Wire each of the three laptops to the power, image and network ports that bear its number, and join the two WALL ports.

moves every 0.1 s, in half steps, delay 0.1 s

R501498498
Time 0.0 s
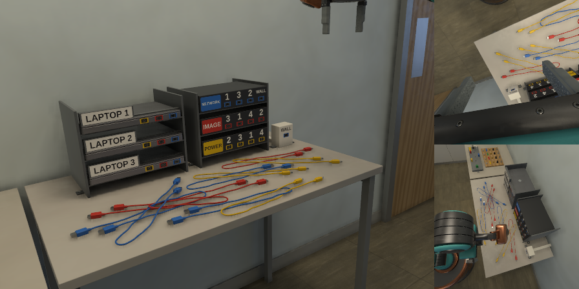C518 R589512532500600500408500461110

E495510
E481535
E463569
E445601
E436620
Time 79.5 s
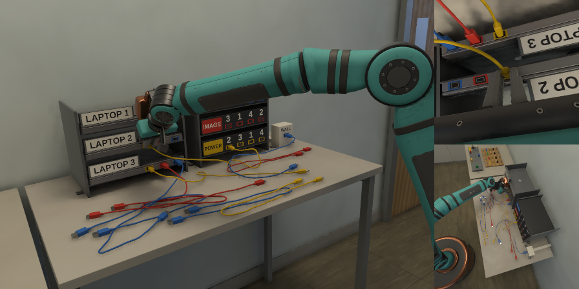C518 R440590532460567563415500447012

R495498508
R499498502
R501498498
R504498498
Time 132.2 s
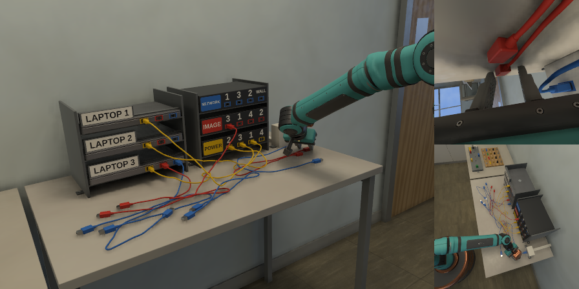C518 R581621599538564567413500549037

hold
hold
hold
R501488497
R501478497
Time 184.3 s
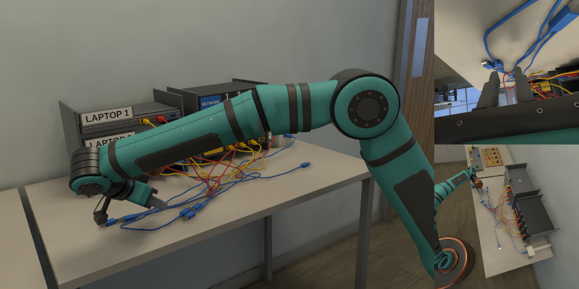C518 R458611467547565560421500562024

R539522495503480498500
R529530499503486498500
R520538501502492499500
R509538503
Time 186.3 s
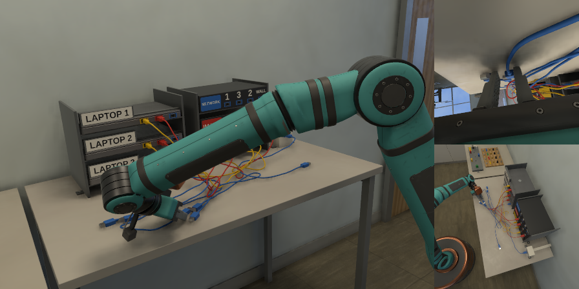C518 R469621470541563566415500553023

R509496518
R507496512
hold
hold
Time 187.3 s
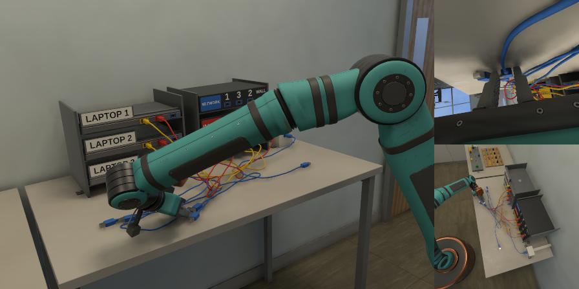C518 R470621475541564565415500553023

R506498506501500502477
hold
hold
R502496499500500500500
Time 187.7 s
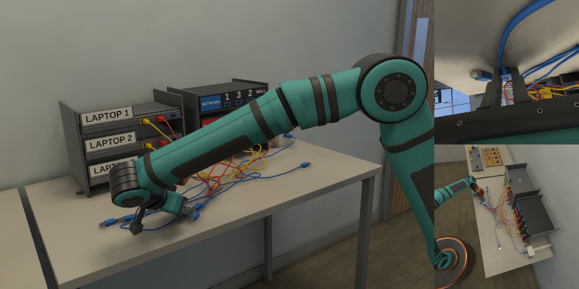C518 R471621476541564565415500553016

hold
R502486499
R502476499
R502460499
R502448499
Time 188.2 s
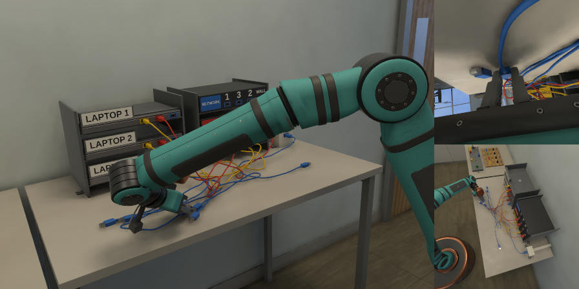C518 R471619476541564565415500553016

R502448499
R504456500
R504472500
hold
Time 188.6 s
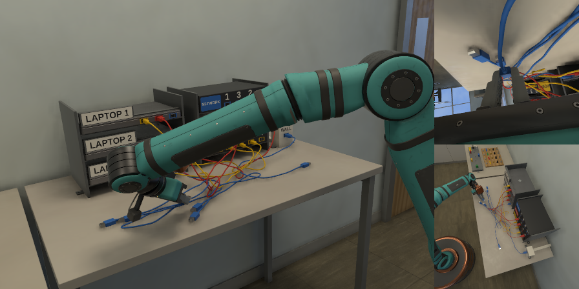C518 R471612476541564565415500553016

R502492499
hold
hold
R505478497
R511454498500498500500
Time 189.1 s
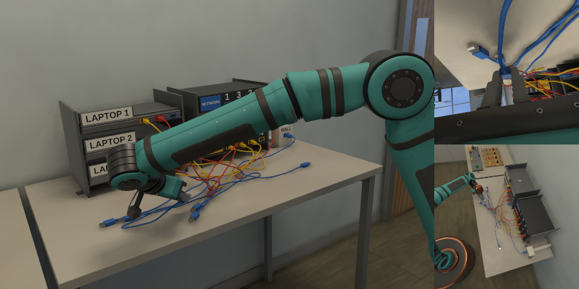C518 R471611476541564565415500553016

R523418507500490500500
R537390522500480500500
R555376549500470500500
R567376574501464502500
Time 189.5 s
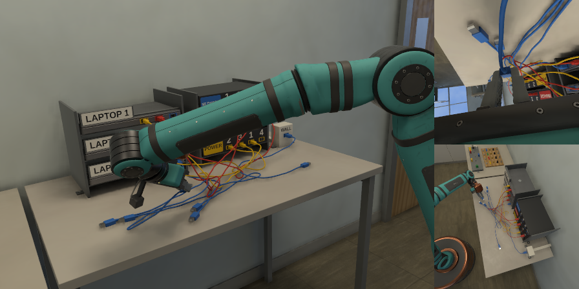C518 R474601477538564567413501549016

R578388599501458502500
R583402616501456502500
R587416627500454500500
R587426632502456499500
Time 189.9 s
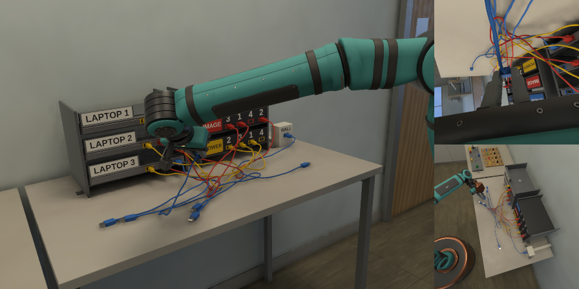C518 R485583491523564573405500530016

R587436637502456500500
R584444639502456502500
R584450643500456502500
R583456645500454502500
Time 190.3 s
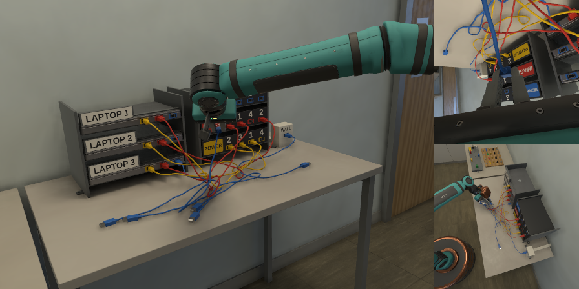C518 R498573512505564576400501506016

R582462646500454502500
R579466647502456500500
R574470649502456500500
R567476647502458500500
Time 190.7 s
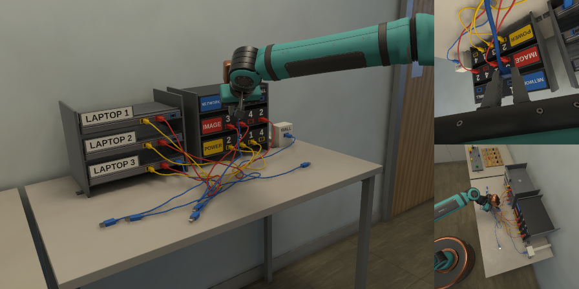C518 R511567536486565575402500481016

R558484645501458502500
R548490637501460503500
R532500622501466503500
R519506603502472501500
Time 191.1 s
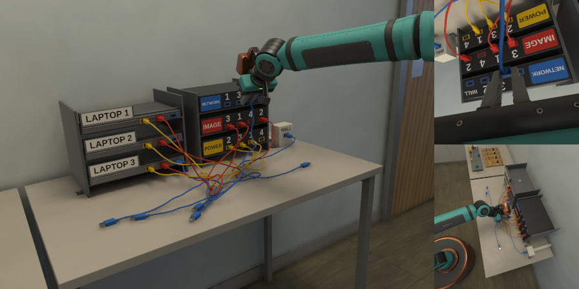C518 R520564559469565569409500459016

R504512576502480501500
R497512554
R494510529502494501500
hold
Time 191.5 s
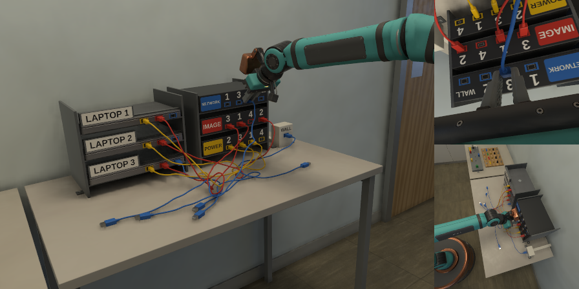C518 R522566573459564565415500447016

hold
hold
hold
R498506506498500499500
R496512510497500498500
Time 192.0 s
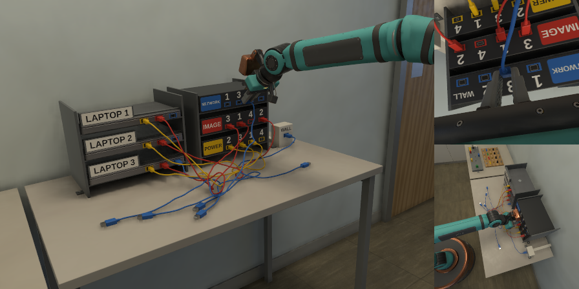C518 R521567575459564565416500446016

R493512515
R490506515
R490498515
R490496515500500500500
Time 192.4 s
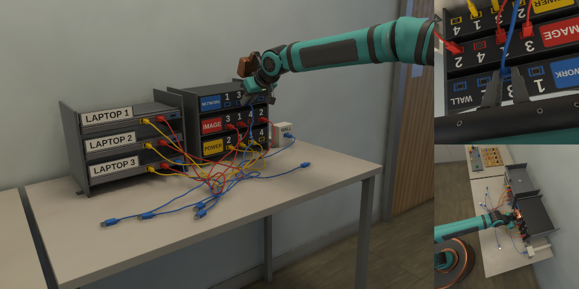C518 R520569577459565564416500446016

R488496519
R488498523
R486498526
R486498526
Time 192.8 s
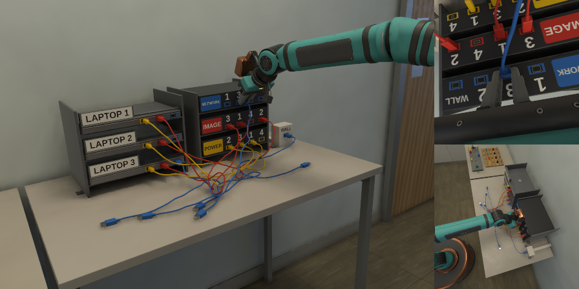C518 R518568580460566563416500446016

R486500522
R488500519
R494500510
R498500503
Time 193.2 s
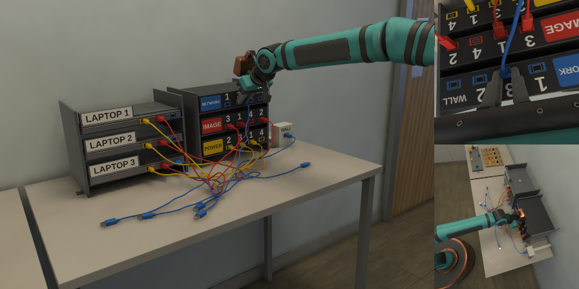C518 R517568581460567563416500446016

R500500500
R503500499
R503500499
hold
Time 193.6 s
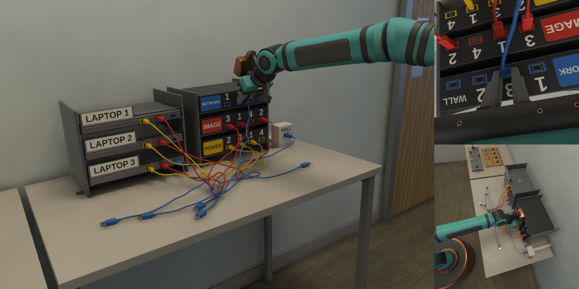C518 R517568581459566564416500446016

hold
R503498499500500500512
hold
R501498498
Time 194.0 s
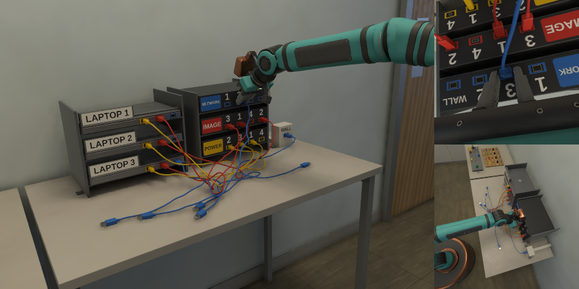C518 R517569581459565564416500446028

hold
R504490491
R507482478498500499500
R504474450497498498500
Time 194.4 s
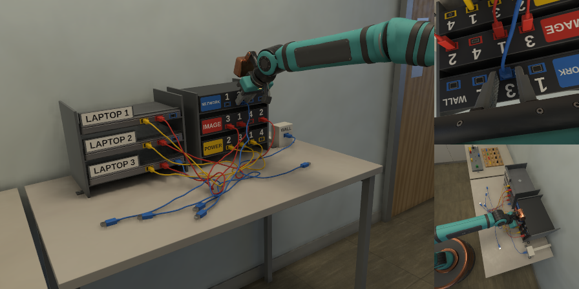C518 R517568580459566564416500446028

R493472415493494496503
R475480379492492495500
R459488354488490492500
R447500339488490492500
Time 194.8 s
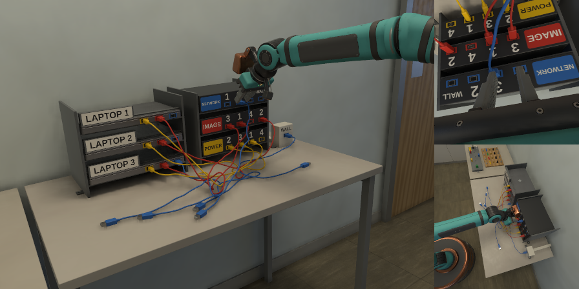C518 R516565567459568560417500444031

R439508334487490491500
R436514334487490491500
R433520334487490491500
R431522336489488492500
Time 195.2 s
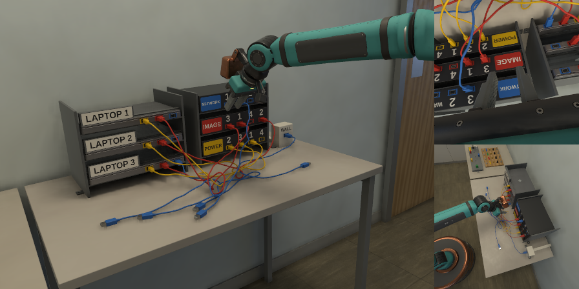C518 R506566541460574554420500440031

R429524337489488491500
R429526339488488493500
R427528339486490491500
R427528339486490491500
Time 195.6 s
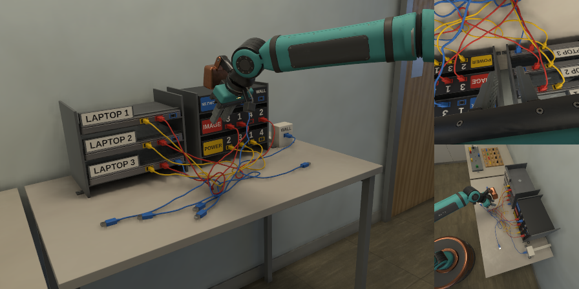C518 R494570516460579547424501435031

R425528339488490490500
R427528341488488489500
R428530347488488489500
R436528363488490492500
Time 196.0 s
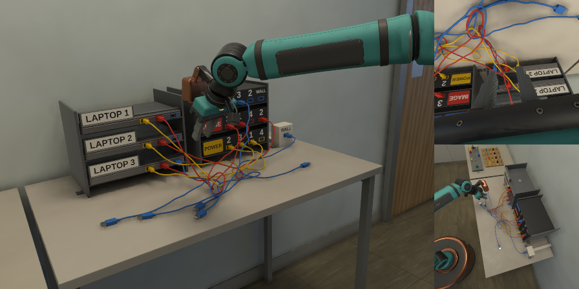C518 R482575491463584540428501431031

R445522382489490492500
R459516408490492493500
R471510433
R483506459496496496500
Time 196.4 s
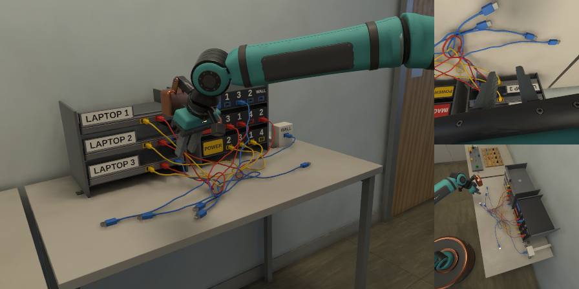C518 R474579472465587534431500427031

hold
R497500491
hold
hold
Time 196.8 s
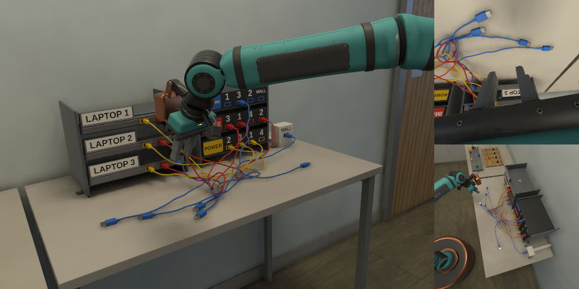C518 R472580468466588532432501427031

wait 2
R497500500500492503497
R490502501503484506500
R473510503505468509500
R454516505508454512500
R434526507510440515500
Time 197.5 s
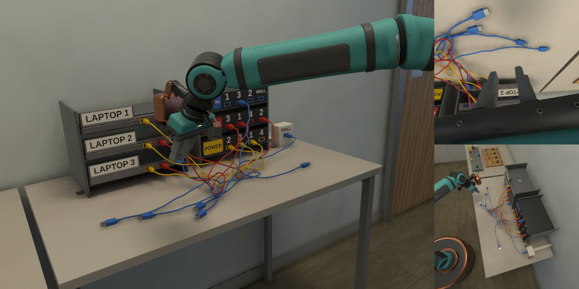C518 R470580469462587530438500422028

R421534509508432519500
R414538508507428521500
R415540506506430524500
R417540505503432522500
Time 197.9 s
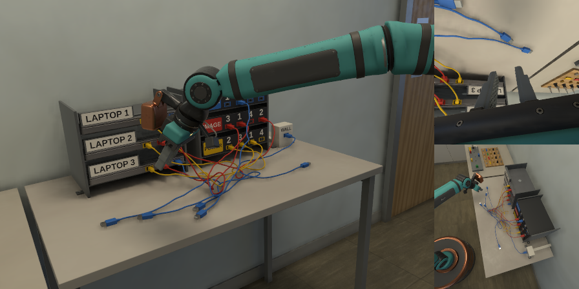C518 R459586470446582518468500405028

R421540504501436522500
R422544502499436522500
R422546501499436522500
R426554499497438522500
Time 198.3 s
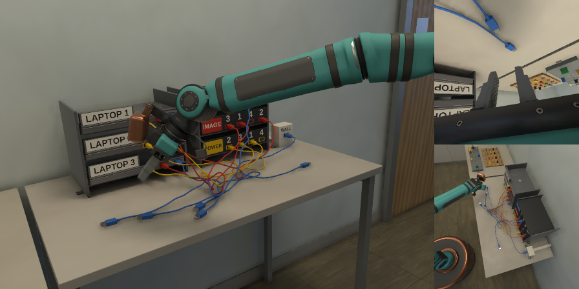C518 R445593471435576497504500400028

R430558497495440520500
R442562495494446517500
R452560493493454515500
R469552492496468511500
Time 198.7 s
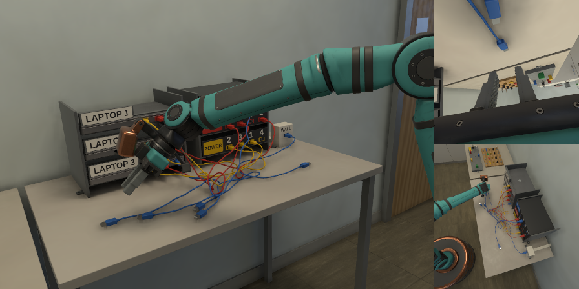C518 R433603470432568473537500407028

R480540491497480507500
R492522494
hold
hold
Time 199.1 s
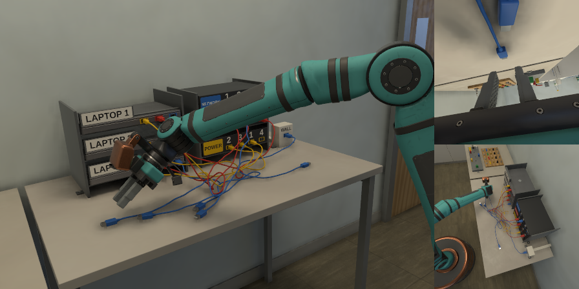C518 R429610469434564462550500413028

hold
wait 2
R487512495500516500500
R475528492500528500500
R470542488500528500500
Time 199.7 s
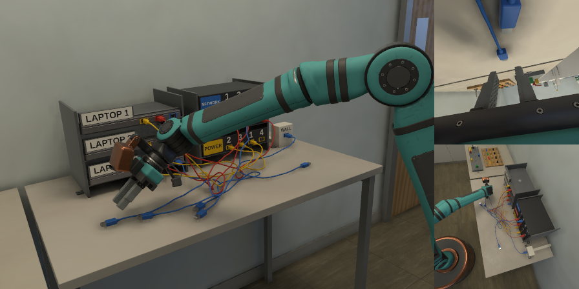C518 R428611469433564462549500413028

R476546490
R487538494
R494530498
hold
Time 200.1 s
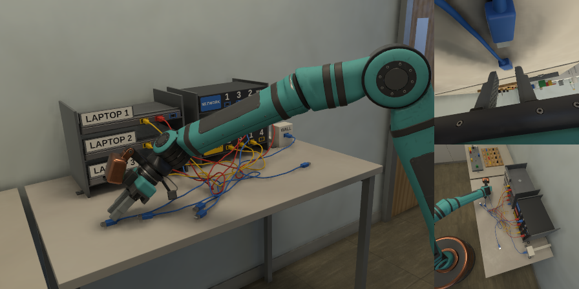C518 R424618468429564470538500408028

R503508499499502502472
hold
hold
R503498499500500500500
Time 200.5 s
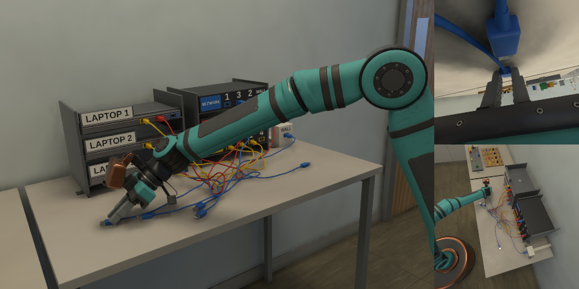C518 R424621468429564471538500407016

R503496499
R503488499
R503478499
R503460499
R503448499
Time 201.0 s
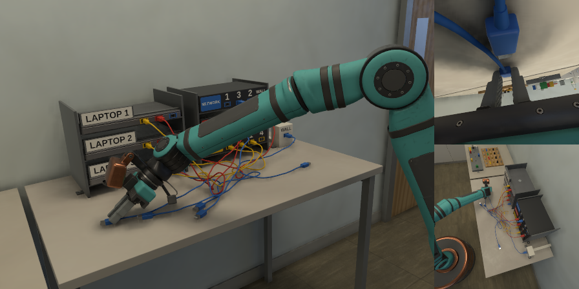C518 R424620468429564471538500407016

R501446498
R501454498
R501470498
R503484499
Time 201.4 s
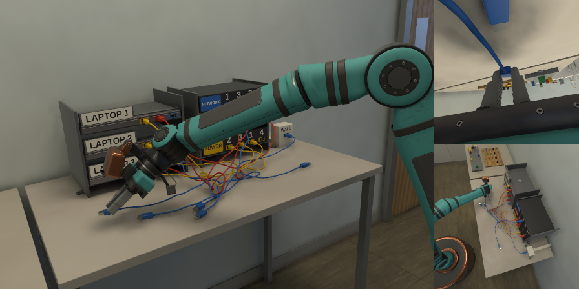C518 R424613468429564471538500407016

hold
hold
hold
R507482499500502500500
R518464499500508500500
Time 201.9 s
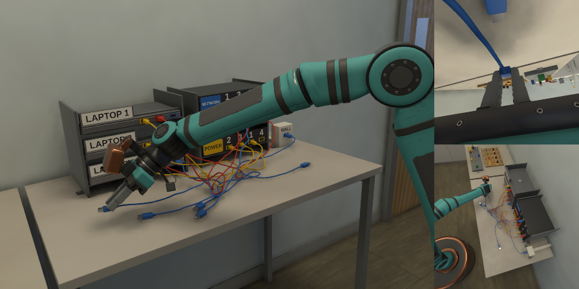C518 R424611468429564471538500407016

R539438499500518500500
R565420500502528501500
R593406509502538501500
R614402518502544501500
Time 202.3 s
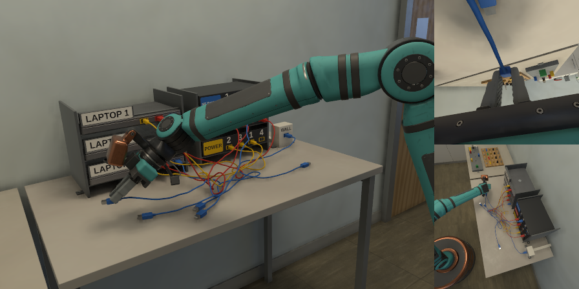C518 R428604468427564476531499405016

R626404532500550500500
R630410544500552500500
R627418561500554500500
R624426575502554500500
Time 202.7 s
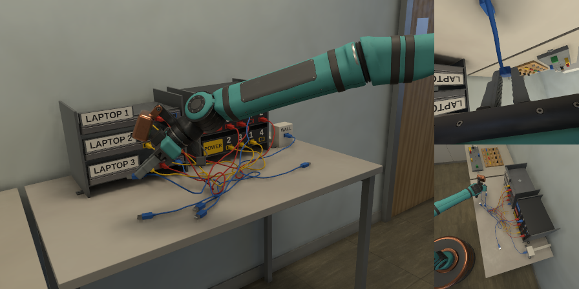C518 R446589472423564495506500400016

R617434592502556500500
R610442609502556500500
R600454625502558500500
R590464639502558500500
